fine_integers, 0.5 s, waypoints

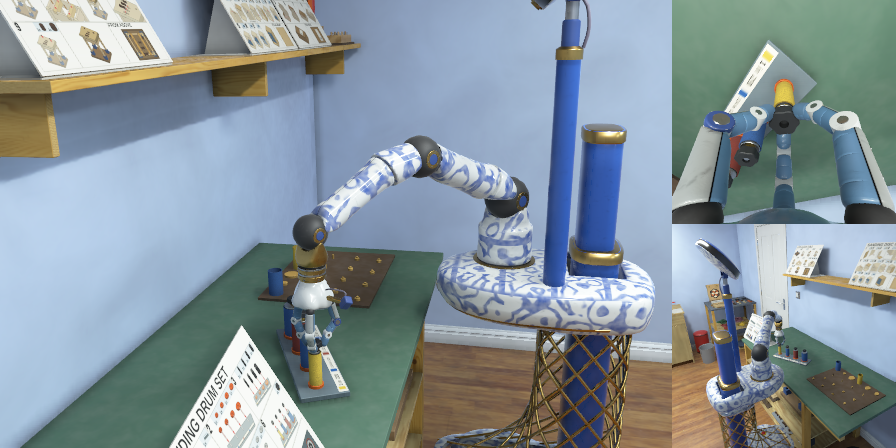R 447 470 120, 0 0 -100, 80 60 0, 23, tips 0 -19 146, 17 9 146, -17 10 145. Base. Camera 44 1728 772, 26 -93 -28, -97 -26 -3
44656,47028,11985,13969,28099,11,2324,0,-1937,14554,1741,879,14590,-1734,993,14538,0,0,0

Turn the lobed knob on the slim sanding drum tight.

44757,47063,12044,27150,15706,19,850,0,-119,13646,-677,-253,13145,454,-318,13151,3,-3,-3
